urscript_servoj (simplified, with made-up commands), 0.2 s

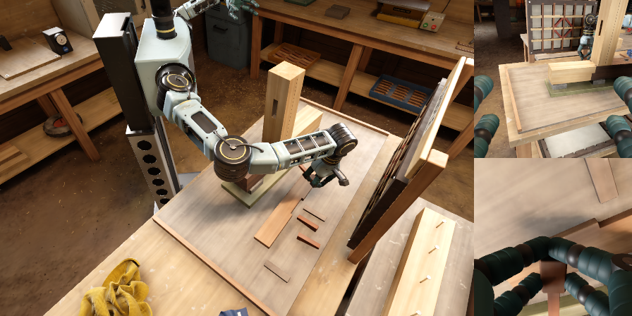R joints 71 64 -72 78 -92 90 -6, 505 -404 85, -4 11 -99, -95 -32 0, 0, tips 19 -7 126, 19 3 124, -19 16 130, -19 -16 130. L joints 136 115 -115 101 -26 82 -156, 378 386 350, 40 -91 -13, -91 -41 3, 95, tips 19 56 131, 19 -55 131, -19 -55 131, -19 55 131. Torso joints 667. Base. Camera 170 -902 807, 8 66 -75, 99 -13 0
right: servoj([1.2307, 1.1125, -1.2519, 1.3658, -1.6063, 1.5634, -0.0996])
right: rq_move(255)
right: set_thumb([0.019, -0.007, 0.126])
right: set_index([0.019, 0.003, 0.124])
right: set_middle([-0.019, 0.016, 0.130])
right: set_ring([-0.019, -0.016, 0.130])
left: servoj([2.3697, 2.0111, -2.0006, 1.7630, -0.4570, 1.4362, -2.7292])
left: rq_move(38)
left: set_thumb([0.019, 0.056, 0.131])
left: set_index([0.019, -0.055, 0.131])
left: set_middle([-0.019, -0.055, 0.131])
left: set_ring([-0.019, 0.055, 0.131])
set_torso([0.667])
set_base([0.000, 0.000, 0.0000])

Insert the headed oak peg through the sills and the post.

right: servoj([1.2373, 1.1002, -1.2495, 1.4038, -1.5964, 1.5917, -0.2574])
right: set_thumb([0.019, -0.012, 0.128])
right: set_index([0.019, 0.009, 0.126])
right: set_middle([-0.019, 0.005, 0.126])
right: set_ring([-0.019, -0.005, 0.126])
left: rq_move(37)
left: set_index([0.019, -0.056, 0.131])
left: set_middle([-0.019, -0.056, 0.131])
left: set_ring([-0.019, 0.056, 0.131])
set_base([0.000, 0.000, 0.0004])
